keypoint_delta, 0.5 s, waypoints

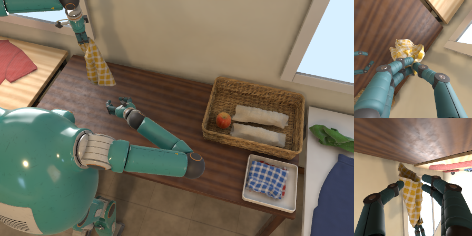R -265 1106 881, -53 41 75, -82 0 -58, 36, tips 0 -27 145, 12 26 147, -12 26 147. L -385 865 1032, -5 96 26, -26 -27 93, 0, tips 0 7 146, 12 -7 146, -12 -5 147. Base. Camera 2050, 1 81 58, 100 -2 0

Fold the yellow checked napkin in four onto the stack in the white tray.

R500500500504500502496500497t500500500i500500500m500500500 L507501505481500493491500498t500493497i500505498m500506497 B500500500
